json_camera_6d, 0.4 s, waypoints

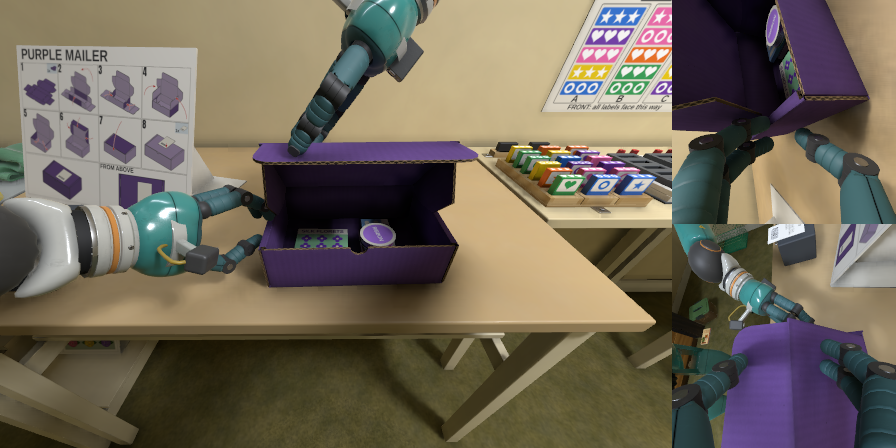R -33 -94 263, -61 74 28, -4 -39 92, 74, tips 0 -46 145, 12 45 147, -12 45 147. L -113 5 346, 53 -5 84, -25 95 21, 22, tips 0 20 146, 12 -22 147, -12 -18 146. Base. Head 0 38. Camera 1043, 0 -79 -61
{"right": {"position": [-0.033, -0.094, 0.263], "rotation": [-0.791, -0.551, -0.266, -0.040, -0.388, 0.921], "gripper": 0.074, "thumb": [0.000, -0.046, 0.145], "index": [0.012, 0.045, 0.147], "middle": [-0.012, 0.045, 0.147]}, "left": {"position": [-0.113, 0.005, 0.346], "rotation": [0.810, 0.322, -0.491, -0.246, 0.945, 0.214], "gripper": 0.022, "thumb": [0.000, 0.020, 0.146], "index": [0.012, -0.022, 0.147], "middle": [-0.012, -0.018, 0.146]}, "base": [0.000, 0.000, 0.000], "head": [0.001, 0.662]}

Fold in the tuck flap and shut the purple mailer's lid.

{"right": {"position": [-0.025, -0.085, 0.274], "rotation": [-0.816, -0.474, -0.331, -0.034, -0.533, 0.846], "gripper": 0.073, "thumb": [0.000, -0.046, 0.146], "index": [0.012, 0.045, 0.147], "middle": [-0.012, 0.045, 0.147]}, "left": {"position": [-0.113, 0.010, 0.351], "rotation": [0.811, 0.323, -0.488, -0.251, 0.945, 0.208], "gripper": 0.007, "thumb": [0.000, 0.020, 0.146], "index": [0.012, -0.011, 0.145], "middle": [-0.012, -0.018, 0.146]}, "base": [0.000, 0.000, 0.000], "head": [0.000, 0.662]}
